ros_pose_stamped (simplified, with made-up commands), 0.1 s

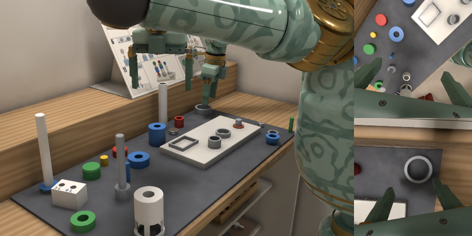R 564 -55 71, 8 5 -100, 45 -89 -1, 70. L 370 303 235, 0 -2 -100, -77 -64 2, 110. Base. Camera -264 810 483, 70 -61 -38, -66 -75 1
right_pose: {position: {x: 0.5635, y: -0.0553, z: 0.0715}, orientation: {x: -0.972, y: -0.229, z: -0.046, w: 0.015}}
right_gripper: {position: 0.0704}
left_pose: {position: {x: 0.3702, y: 0.3031, z: 0.2351}, orientation: {x: 0.905, y: -0.425, z: 0.003, w: 0.010}}
left_gripper: {position: 0.1100}
base: {forward: 0.0000, left: 0.0000, turn_left: 0.000}

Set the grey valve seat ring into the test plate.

right_pose: {position: {x: 0.5871, y: -0.0600, z: 0.0624}, orientation: {x: -0.971, y: -0.230, z: -0.061, w: 0.013}}
left_pose: {position: {x: 0.3701, y: 0.3032, z: 0.2350}, orientation: {x: 0.905, y: -0.425, z: 0.002, w: 0.011}}
base: {forward: 0.0001, left: 0.0000, turn_left: 0.000}
